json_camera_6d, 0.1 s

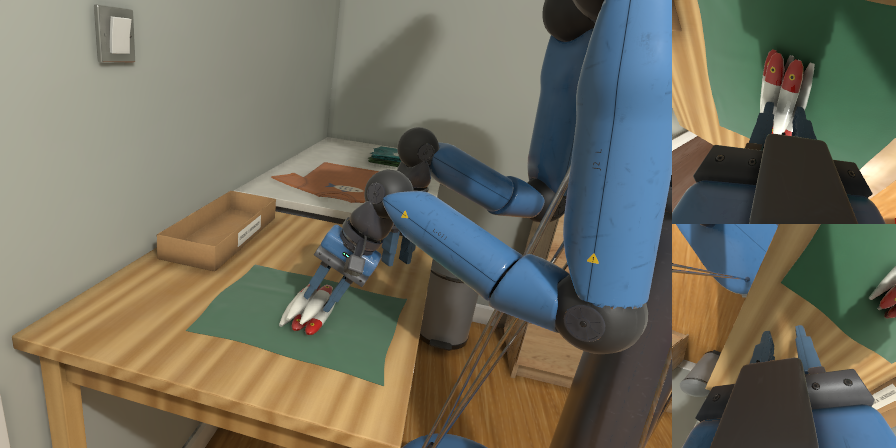R 122 67 944, -13 93 35, -87 6 -49, 33. L -26 126 815, -48 77 41, 83 55 -6, 30. Base. Camera 1220, 11 -93 -36
{"right": {"position": [0.122, 0.067, 0.944], "rotation": [0.473, 0.369, -0.800, -0.871, 0.062, -0.487], "gripper": 0.033}, "left": {"position": [-0.026, 0.126, 0.815], "rotation": [0.273, -0.316, 0.909, 0.832, 0.552, -0.057], "gripper": 0.030}, "base": [0.000, 0.000, 0.000]}

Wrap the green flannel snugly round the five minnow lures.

{"right": {"position": [0.122, 0.067, 0.944], "rotation": [0.473, 0.368, -0.800, -0.871, 0.062, -0.487], "gripper": 0.033}, "left": {"position": [-0.026, 0.126, 0.814], "rotation": [0.274, -0.316, 0.908, 0.831, 0.554, -0.058], "gripper": 0.039}, "base": [0.000, 0.000, 0.000]}
